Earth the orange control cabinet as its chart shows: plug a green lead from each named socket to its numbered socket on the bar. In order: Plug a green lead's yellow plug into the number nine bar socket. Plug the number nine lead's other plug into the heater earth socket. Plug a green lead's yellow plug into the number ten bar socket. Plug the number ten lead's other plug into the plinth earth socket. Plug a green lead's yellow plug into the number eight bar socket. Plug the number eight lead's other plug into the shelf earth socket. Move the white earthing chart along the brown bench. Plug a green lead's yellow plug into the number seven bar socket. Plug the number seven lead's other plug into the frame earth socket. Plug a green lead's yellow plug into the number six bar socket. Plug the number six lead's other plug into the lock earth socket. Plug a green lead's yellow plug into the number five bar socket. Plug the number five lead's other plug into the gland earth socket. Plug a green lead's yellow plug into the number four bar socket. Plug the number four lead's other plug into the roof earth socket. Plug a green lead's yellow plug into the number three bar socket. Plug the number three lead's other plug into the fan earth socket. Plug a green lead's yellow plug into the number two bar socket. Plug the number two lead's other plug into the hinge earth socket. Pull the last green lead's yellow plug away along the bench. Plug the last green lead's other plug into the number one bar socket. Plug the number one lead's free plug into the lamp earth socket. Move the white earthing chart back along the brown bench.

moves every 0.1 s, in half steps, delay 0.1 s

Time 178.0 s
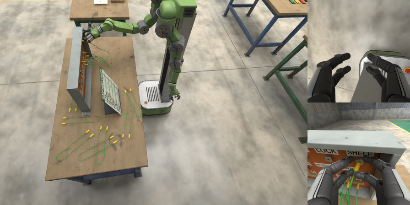C561 R369754541412538472470501595019t518481646i518516646m482496633r482481645e493750584 L588890483528596492405527487040t518528647i518472647m482472647r482528647e562753489

R491502507
R497502508
R501500506
R501500506
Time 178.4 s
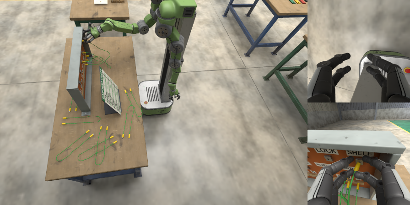C561 R369754541412538472470501595019t518481646i518516646m482496635r482481646e494750585 L588890483528596492405527487040t518528647i518472647m482472647r482528647e562753489

hold
hold
R497500508
R497500510e498512502
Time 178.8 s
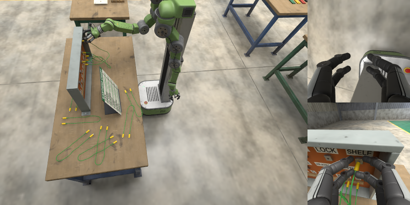C561 R370754542412537472470501595019t518481646i518516646m482497636r482481646e495750585 L588890483528596492405527487040t518528647i518472647m482472647r482528647e562753489

R494500511m500491494
R493498509i500504501
R487498508i500506501r500515495
R483498508
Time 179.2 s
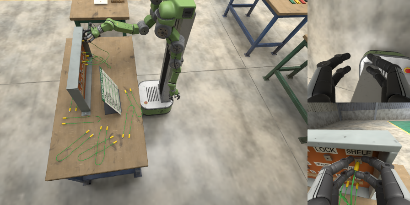C561 R370754542412537472470501595017t518481646i518514645m482497636r482481646e494752585 L588890483528596492405527487040t518528647i518472647m482472647r482528647e563753489

R479496505
R477496505
R477496507
hold
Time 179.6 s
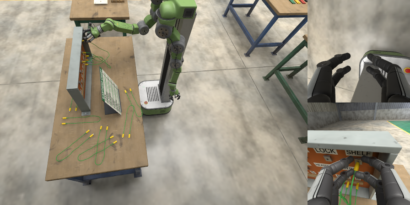C561 R369754542411537472471501596016t518481646i518513645m482497635r482481646e493751585 L588890483528596492405527487040t518528647i518472647m482472647r482528647e563753489

hold
R485502506
R489504505
R494504503
R496506503
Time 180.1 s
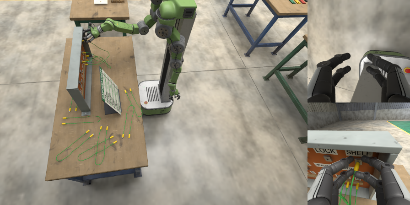C561 R369754542411537472471501596017t518481646i518514645m482497635r482481646e494752585 L588890483528596492405527487040t518528647i518472647m482472647r482528647e563753489

hold
Ri500505501
hold
Rm500491494
